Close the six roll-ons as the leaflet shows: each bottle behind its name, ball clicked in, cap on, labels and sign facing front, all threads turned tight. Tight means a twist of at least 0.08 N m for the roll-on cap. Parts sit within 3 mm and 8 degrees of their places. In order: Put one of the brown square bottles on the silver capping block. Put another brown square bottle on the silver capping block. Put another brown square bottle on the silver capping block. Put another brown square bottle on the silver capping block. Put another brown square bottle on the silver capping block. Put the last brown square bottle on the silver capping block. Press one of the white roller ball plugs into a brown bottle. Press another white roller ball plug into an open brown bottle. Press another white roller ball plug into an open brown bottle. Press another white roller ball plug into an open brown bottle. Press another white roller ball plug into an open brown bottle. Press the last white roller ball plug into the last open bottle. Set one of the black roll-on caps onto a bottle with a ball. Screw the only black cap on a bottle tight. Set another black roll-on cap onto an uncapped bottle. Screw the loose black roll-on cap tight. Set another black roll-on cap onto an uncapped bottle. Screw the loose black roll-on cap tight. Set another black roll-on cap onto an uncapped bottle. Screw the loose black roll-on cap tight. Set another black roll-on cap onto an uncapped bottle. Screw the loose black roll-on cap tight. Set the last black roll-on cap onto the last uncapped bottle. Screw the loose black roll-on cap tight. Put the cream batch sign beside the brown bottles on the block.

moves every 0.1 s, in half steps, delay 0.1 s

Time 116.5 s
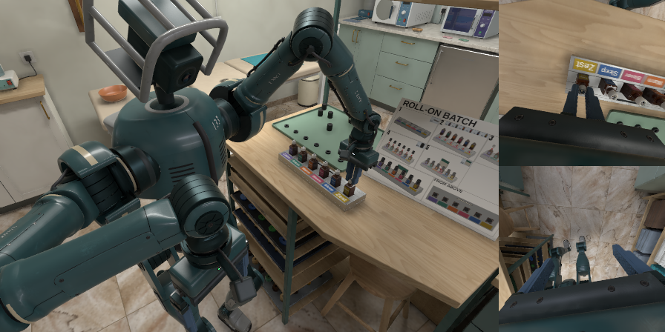C537 R482615311500600500437500423110e415572281 L577649425500600500448500585015e532535412

hold
hold
hold
L498494501
L498480501
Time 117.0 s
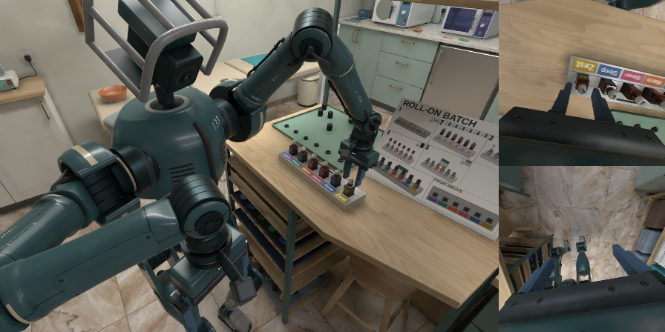C537 R482615311500600500437500422110e415572281 L577649425500600500448500585038e532535411

L508464497500484500500
L521452493500458500500
L545458485502428499500
L575470477502404499500
L595484470500390500500
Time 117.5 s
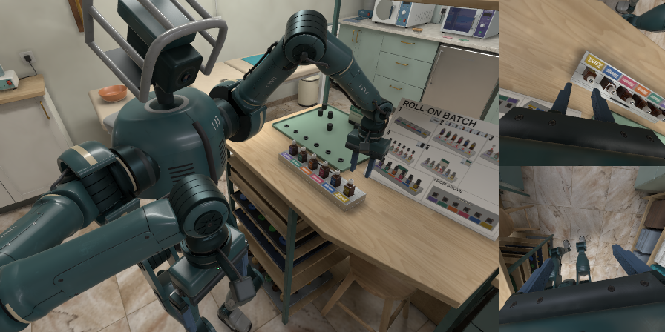C537 R482615311500600500437500423110e415572281 L582639423500600500425500567038e528535406

L602492470500386500500
L592500473502388499500
L576504476502386499500
L553508482501398497500
L533512491499418498500
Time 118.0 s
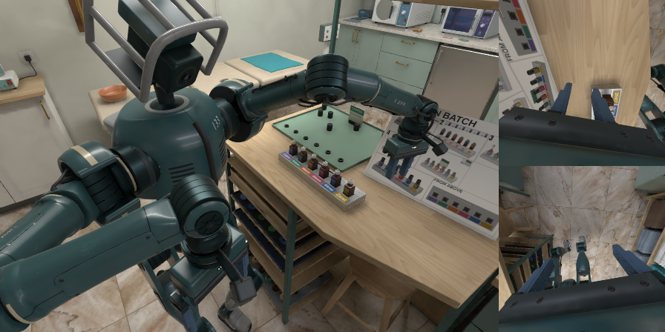C537 R482615311500600500437500422110e415572281 L607638415499600501408499462038e539554397

L516510497499448498500
L504506499500476500500
L500500500
hold
hold
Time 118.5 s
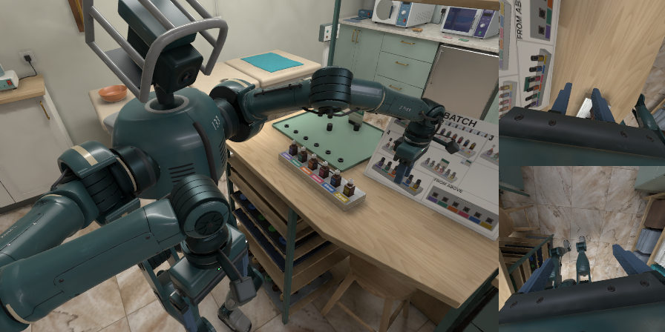C537 R482615311500600500437500423110e415572281 L610639414499600500425499434038e542559396

B498500500
B494501498
B487502496
B480503494
B473505493
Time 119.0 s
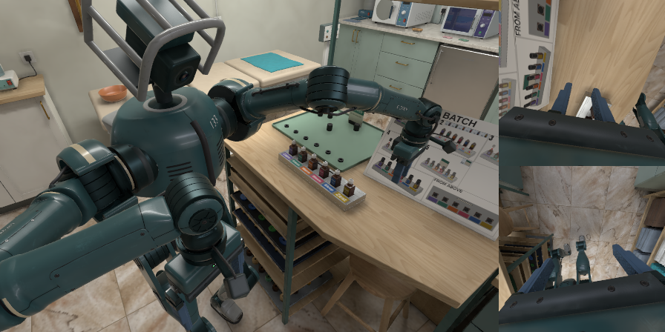C537 R479615314500600500436500423110e413572283 L607640416499600500424499435038e540559398

B467506491
B461507489
B455508487
B450509486
B445509484
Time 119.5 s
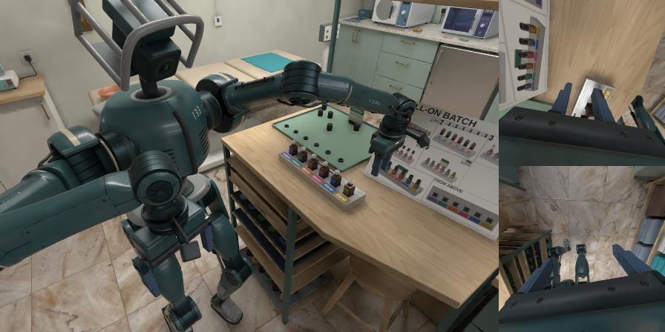C537 R462615328500600500433500426110e396572299 L594639425499600500421499438038e527559409

B440510483
B436511482
B433512481
B431513480
B429513480
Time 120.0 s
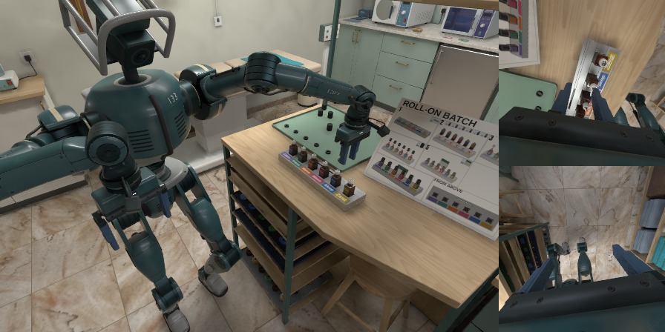C537 R435615353500600500428500430110e368572327 L573639441499600500417499444038e506559428

B429513480
B428513479
B427513479
B427513479
B428513480
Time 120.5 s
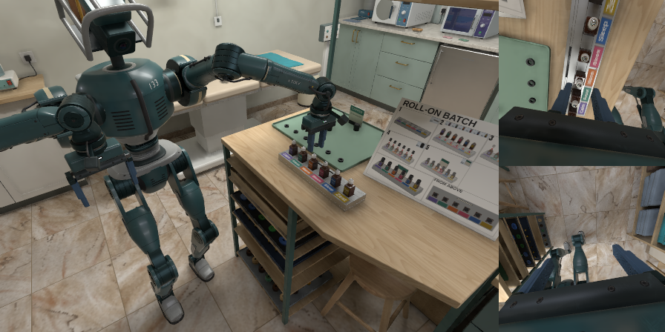C537 R406615384500600500423500436110e338572363 L551639461499600500413499450038e483559454

B430513480
B433512481
B438511482
L501502497 B442510483
B446509485
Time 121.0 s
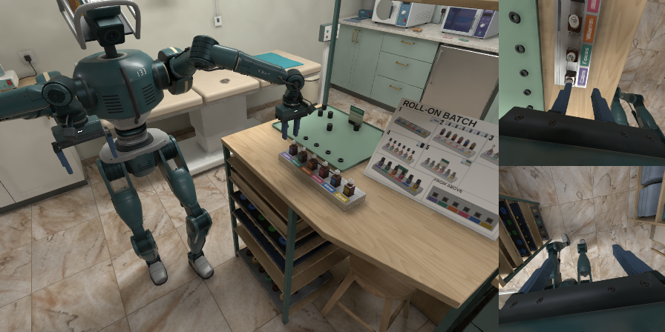C537 R383615413500600500419500441110e311572400 L533639480499600500410499456038e463559480

B450509486
B455508487
B461507489
B467505491
B473504493
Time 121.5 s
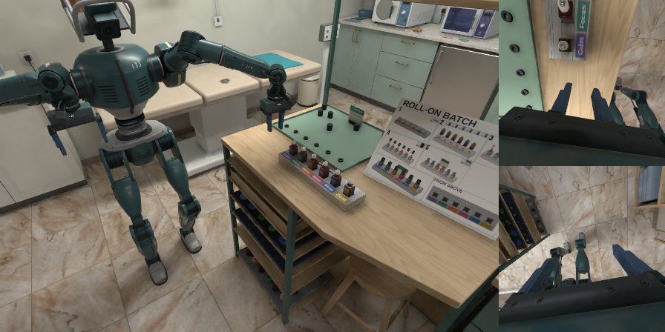C537 R367615436500600500416500445110e294572427 L520639495499600500408499460038e450559498

B481503494
B487503496
hold
hold
B500502499
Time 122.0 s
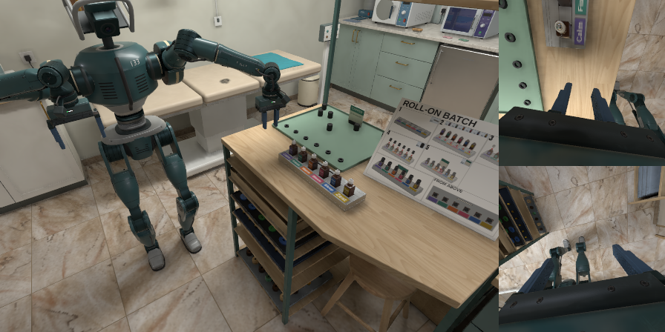C537 R362615444500600500415500447110e288572437 L516639501499600500407499462038e445559506

B498505498
B497508498
B497510497
B497512496
B497514496
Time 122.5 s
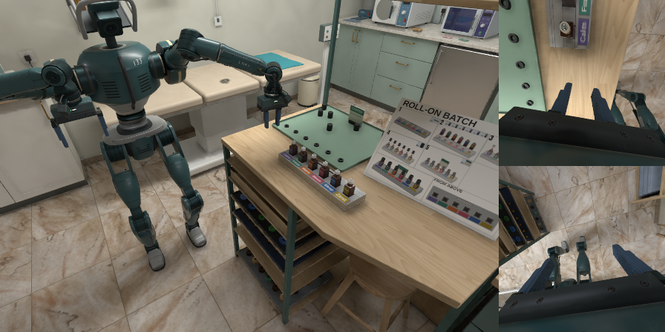C537 R363615447500600500415500447110e290572439 L518639503499600500407499463038e447559507

B496516495
B495518494
B494520493
B494522493
B494524493
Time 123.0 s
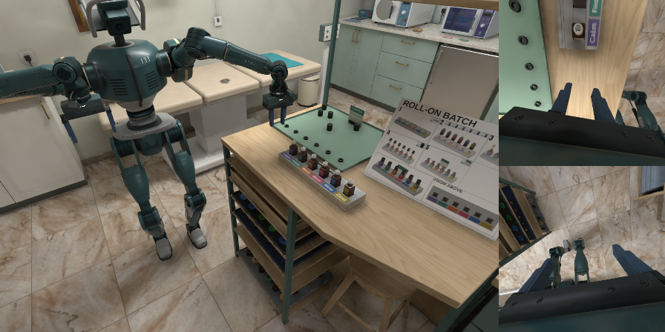C537 R367615453500600500414500449110e294572447 L523639506499600501407499465038e453559512

B494526492
B493528491
B493529491
B492531491
B492532490
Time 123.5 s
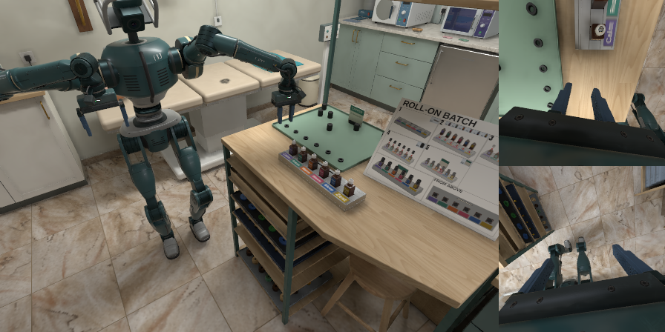C537 R375615464500600500412500452110e301572459 L532639512499600501405499468038e462559519

B492534489
B492536489
B491536489
B490538488
B490538488
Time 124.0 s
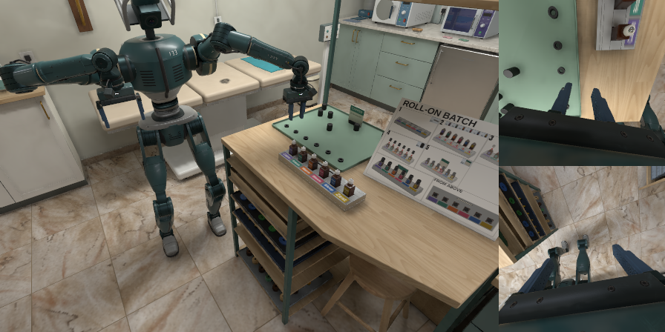C537 R386615477500600500411500455110e311572475 L545640518499600501404499472038e474559529

B490539487
B491540487
B490541487
B490541488
B490541488
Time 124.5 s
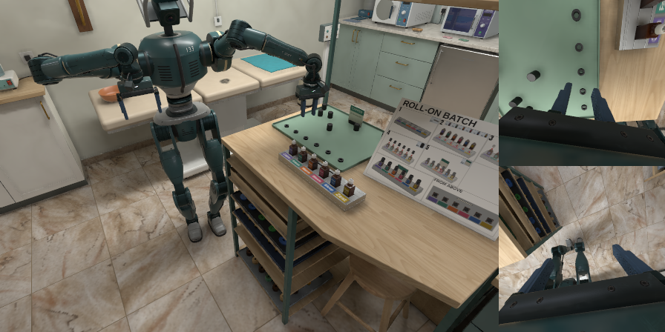C537 R398615491500600500408500460110e323572493 L558639525499600501403499476038e488559539

B490541487
B490542486
B490541487
B490542487
B490541487
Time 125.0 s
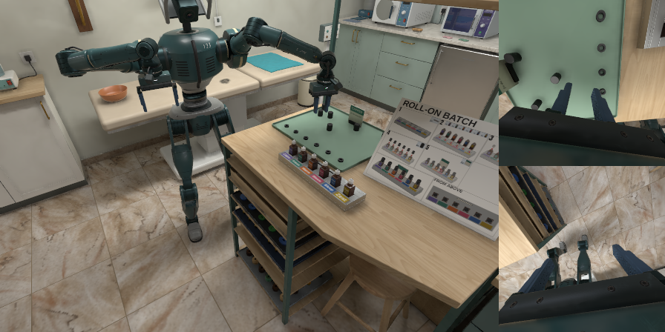C537 R411615505500600500407500464110e336572510 L573639531499600501402499481038e504559548

B490540487
B490539488
B490539488
B490539488
B491538488
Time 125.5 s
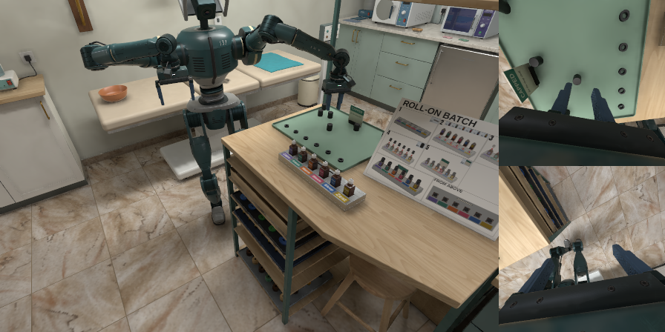C537 R424615518500600500405500469110e350572527 L587639537499600501401499485038e519559557

B491537489
B491535489
B491534489
B492533489
B493532490
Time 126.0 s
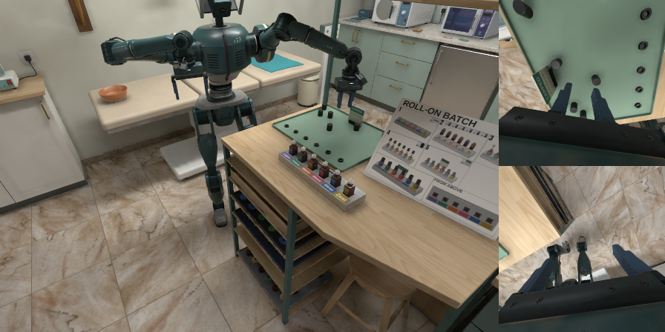C537 R437615530500600500404500473110e363572541 L601639541499600501401499490038e533559564

B493530491
B493528492
B493526492
B494524492
B494522493
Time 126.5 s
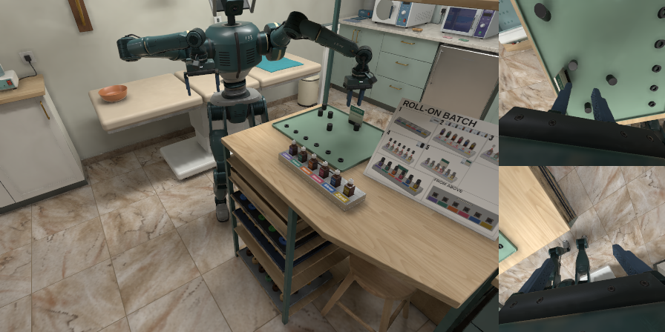C537 R447615538500600500403500476110e375572553 L611639544499600501400499493038e545559570

B495521493
B495519494
B496517495
B496514496
B497512496
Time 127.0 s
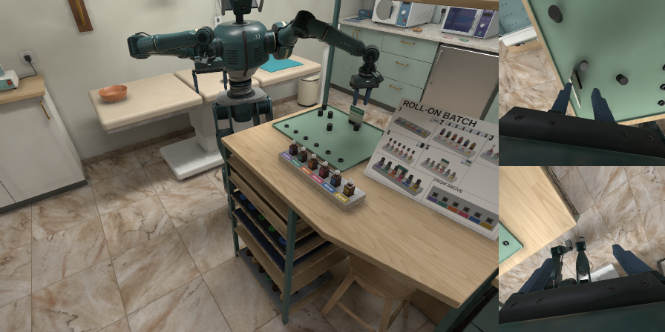C537 R455615543500600500402500478110e382572560 L619639546499600501400499495038e553559573

B498510497
B498508497
B498506498
hold
hold
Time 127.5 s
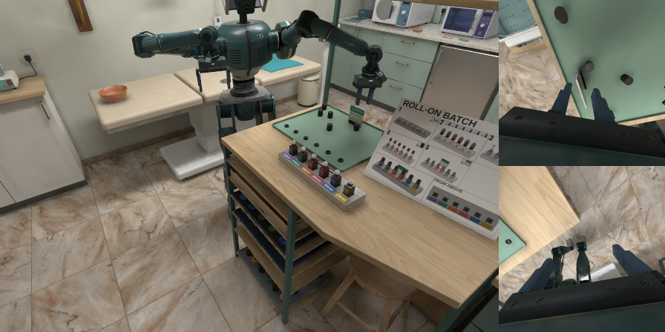C537 R458615546500600500402500479110e386572564 L622639547499600501400499496038e557559575

hold
L508500491500478500500
L516500480500454500500
L531504460494432500500
L545506439485416499500
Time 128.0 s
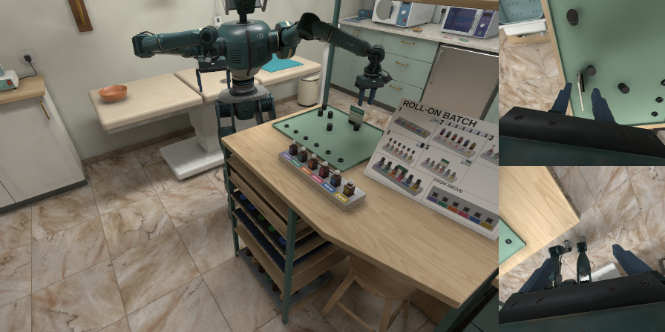C537 R458615546500600500402500479110e386572564 L624639544499600500403499474038e559562574

L558512421473408501500
L566522413467406503500
L562536416471406508500
L554548427479408513500
L538552451487408517500
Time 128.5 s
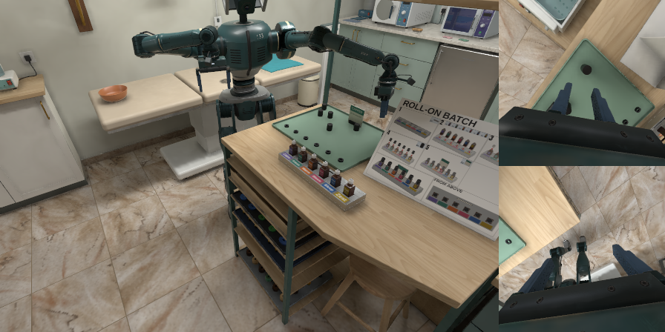C537 R458615546500600500402500479110e386572564 L639645523504598479455483412038e573574574

L525552473491412518500
L510540486494428515500
L504526494497450509500
L501512497497472505500
L502504499499492503500
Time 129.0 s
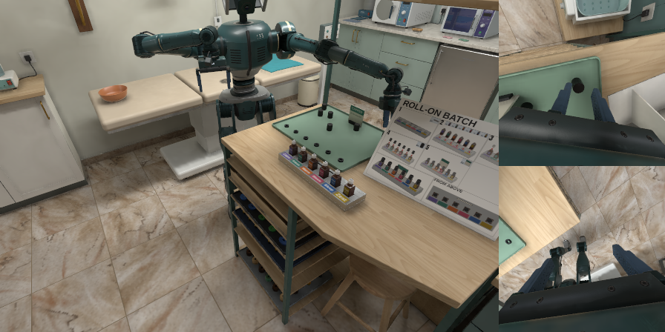C537 R458615546500600500402500479110e386572564 L643656518505597477518476405038e582588576

L500500500
hold
hold
L492506496
L485514494
